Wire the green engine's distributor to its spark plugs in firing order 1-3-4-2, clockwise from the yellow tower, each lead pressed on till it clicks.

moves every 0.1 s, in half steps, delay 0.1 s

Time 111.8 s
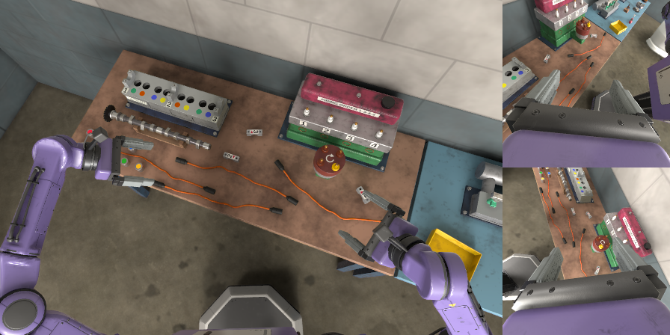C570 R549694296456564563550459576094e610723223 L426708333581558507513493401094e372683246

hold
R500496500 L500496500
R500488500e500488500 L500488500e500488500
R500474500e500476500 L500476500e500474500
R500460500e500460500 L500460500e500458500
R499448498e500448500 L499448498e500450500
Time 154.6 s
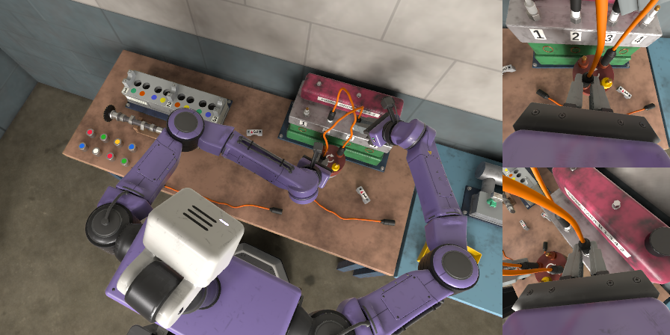C570 R572746377455571555578500563017e594692265 L544756352537571560585500447017e449697352

L494462492
L483456477
L472472458
L468488448
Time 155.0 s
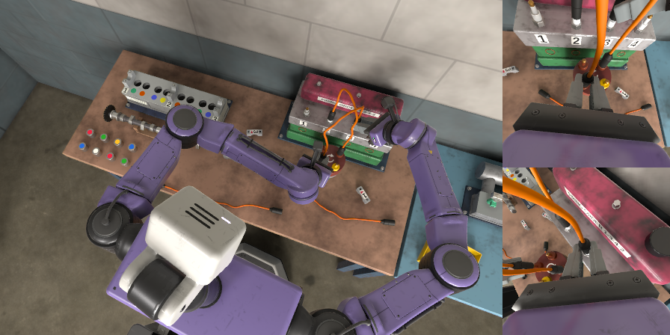C570 R572746377455571554578501563017e594692265 L544752351537570561585500448017e449693353

L471496450
L479500463
hold
hold
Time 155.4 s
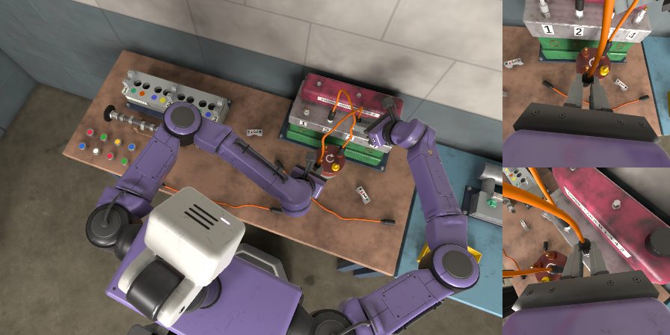C570 R572746377455571555578501563017e594692265 L538749343537570561585500448017e449690353

L501502502
hold
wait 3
L504504505
hold
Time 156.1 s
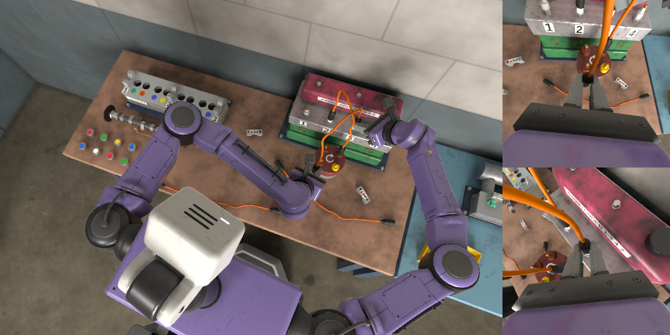C570 R572746377455571555578501563017e594692265 L537749341537570561585500448017e449690353

hold
hold
hold
L518502529496500502500
L533504555494500505500
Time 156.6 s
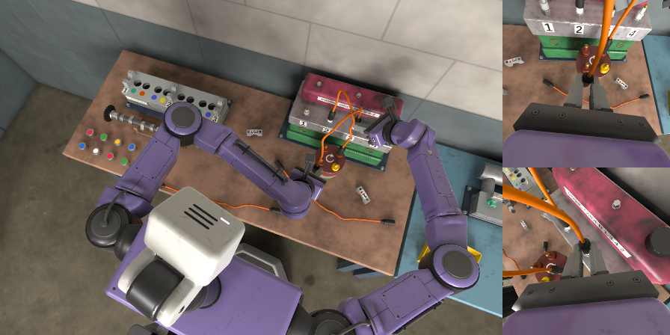C570 R572746377455571555578501563017e594692265 L538750342537570561585500448017e449691353

L541510567492500506500
L536516556495502502500
L522520534
L510522517
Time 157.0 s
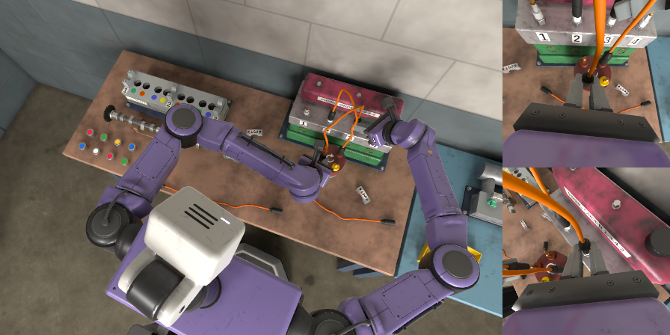C570 R572746377455571554578501563017e594692265 L543751350535573558585501448017e449693353

L502524505500500500500
L501526502498500501500
L500528500497500503500
L499528503495500504500
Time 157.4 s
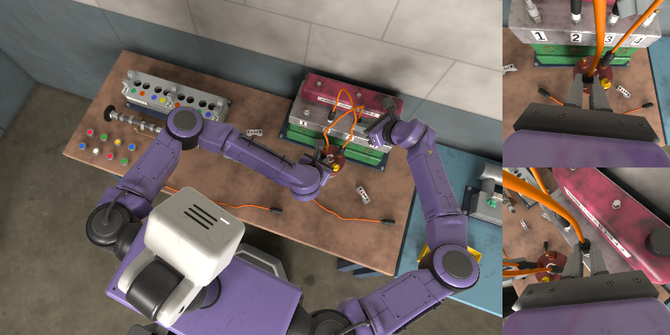C570 R572746377455571555578501563017e594692265 L544754352536573558585500448017e449695352

hold
L497518503
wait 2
L502516499497498503500
L503516497
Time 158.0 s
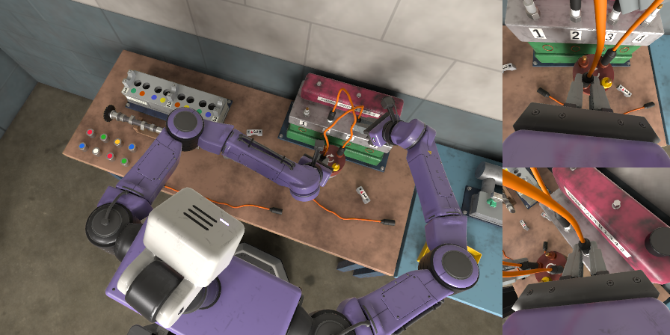C570 R572746377455571555578500563017e593692265 L544756352536574557585500447017e449696352

L503516503
L502516510
L501516508
L500514504
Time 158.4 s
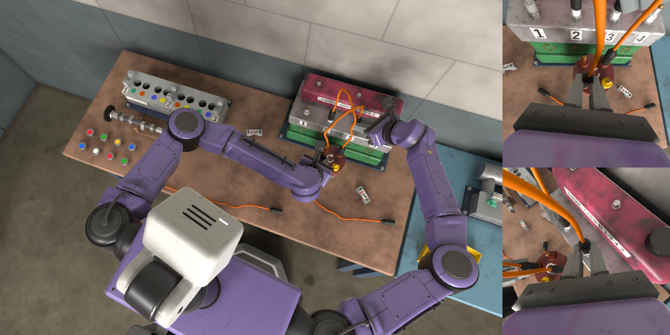C570 R572746377456571555578500563017e594692265 L544756352535574558585501448017e450696352

hold
hold
hold
L495514504
L493514503
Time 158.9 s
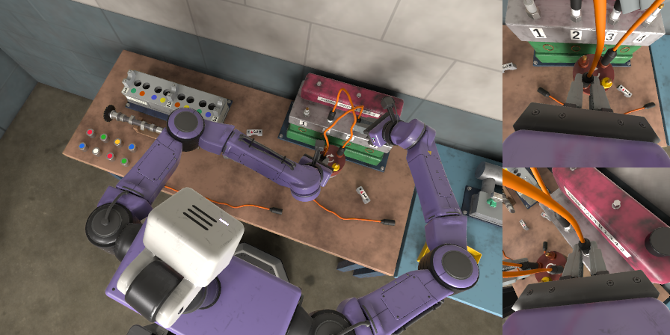C570 R572746377456571555578500563017e594692265 L544756352535574558585500448017e450696352

L497514499
L502514495
L501514497
L500514500
